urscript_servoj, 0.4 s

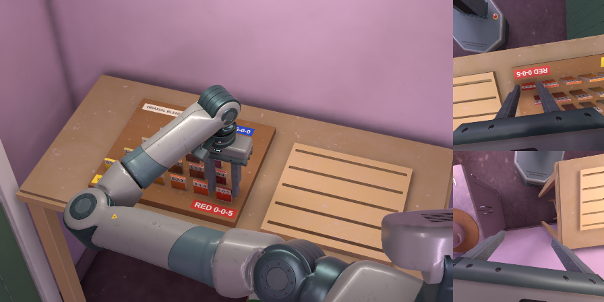R joints 103 11 -85 70 -81 102 -120, 681 -21 241, 0 0 -100, 0 100 0, 128. L joints -41 72 56 124 86 -108 36, 330 579 78, 0 0 -100, -29 96 0, 46. Torso joints 633. Base. Camera -500 -86 1316, 54 43 -72, 59 -81 -3
servoj([1.7988, 0.1963, -1.4773, 1.2158, -1.4067, 1.7755, -2.0943]) # right
rq_move(0) # right
servoj([-0.7232, 1.2569, 0.9747, 2.1655, 1.4967, -1.8833, 0.6351]) # left
rq_move(163) # left
set_torso([0.633])
set_base([0.000, 0.000, 0.0000])

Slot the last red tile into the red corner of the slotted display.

servoj([1.7982, 0.1969, -1.4775, 1.2178, -1.4071, 1.7746, -2.0931]) # right
servoj([-0.8020, 1.2972, 1.2545, 2.1953, 1.6690, -2.0288, 0.6967]) # left
set_base([0.000, 0.000, 0.0002])
